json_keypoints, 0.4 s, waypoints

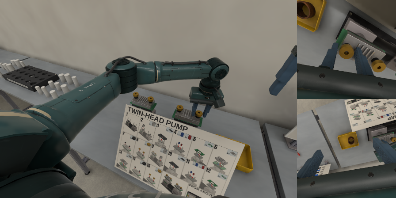R 394 -137 477, 0 0 -100, 0 100 0, 110. L 546 32 211, 0 0 -100, -32 95 0, 37. Base. Head 29 40. Camera 104 41 616, 67 37 -64, 48 -88 0
{"right": {"points": [393.6, -136.4, 596.9, 393.5, -201.6, 477.0, 393.5, -71.6, 476.9]}, "left": {"points": [546.6, 31.8, 331.2, 537.3, 59.1, 211.3, 555.3, 5.2, 211.1]}, "base": [0.0, 0.0, 0.000], "head": [0.498, 0.700]}

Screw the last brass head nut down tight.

{"right": {"points": [393.6, -136.2, 596.9, 393.6, -201.4, 477.0, 393.6, -71.4, 476.8]}, "left": {"points": [546.8, 32.3, 331.7, 519.9, 42.3, 211.8, 573.1, 22.4, 211.7]}, "base": [-0.1, -0.5, -0.001]}
